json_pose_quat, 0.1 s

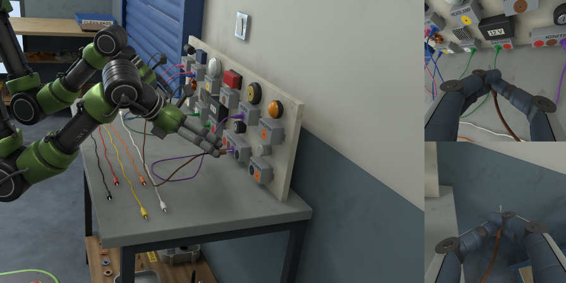R 558 -415 206, 77 -46 -43, -25 -85 46, 0, tips 0 -2 141, 12 -2 142, -12 14 148. L 568 19 187, 71 39 -58, 14 -89 -43, 0, tips 0 4 141, 12 -1 144, -12 -13 147. Base. Camera 229 -1190 580, 35 85 -39, 93 -34 9
{"right": {"position": [0.558, -0.415, 0.206], "rotation": [0.274, 0.847, -0.001, 0.456], "gripper": 0.000, "thumb": [0.000, -0.002, 0.141], "index": [0.012, -0.002, 0.142], "middle": [-0.012, 0.014, 0.148]}, "left": {"position": [0.568, 0.019, 0.187], "rotation": [0.231, -0.889, 0.022, -0.394], "gripper": 0.000, "thumb": [0.000, 0.004, 0.141], "index": [0.012, -0.001, 0.144], "middle": [-0.012, -0.013, 0.147]}, "base": [0.000, 0.000, 0.000]}

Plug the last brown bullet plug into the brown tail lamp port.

{"right": {"position": [0.566, -0.345, 0.210], "rotation": [0.185, 0.839, 0.125, 0.497], "thumb": [0.000, 0.024, 0.122], "index": [0.012, -0.020, 0.130], "middle": [-0.012, -0.020, 0.130]}, "left": {"position": [0.601, 0.013, 0.199], "rotation": [0.173, -0.879, 0.122, -0.426], "thumb": [0.000, -0.006, 0.136], "index": [0.012, 0.004, 0.140], "middle": [-0.012, 0.004, 0.140]}}
